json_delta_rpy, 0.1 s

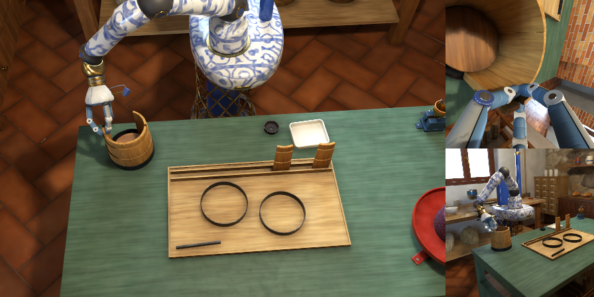R 382 -435 157, 70 8 -71, 67 -42 61, 2, tips 0 -6 146, 7 2 146, -12 7 147. Base. Camera 1311 -118 1442, -54 4 -84, 8 100 0

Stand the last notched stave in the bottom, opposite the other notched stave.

{"arm": {"position": {"x": 0.1, "y": 0.0, "z": -2.3}, "grip": 0.07}}
